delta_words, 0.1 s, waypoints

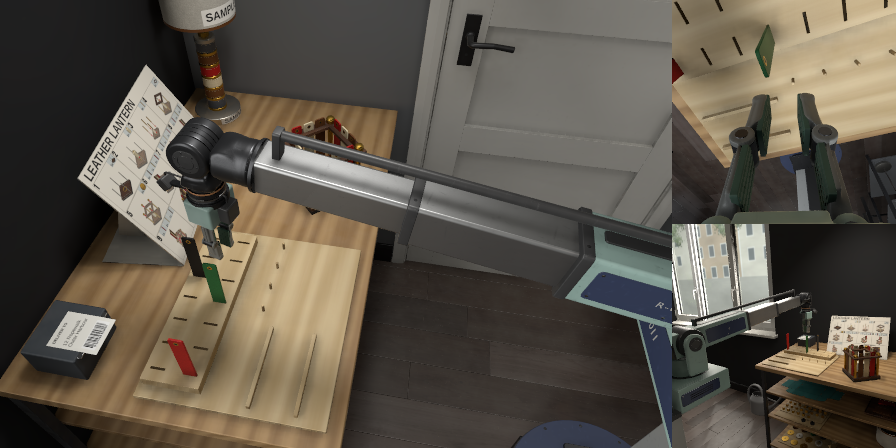R -206 707 593, 0 100 0, 43 0 90, 22. Base. Camera 917, 1 74 68, 100 -1 0

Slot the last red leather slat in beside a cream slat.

R left 17 near 48 ccw 4 B500500500
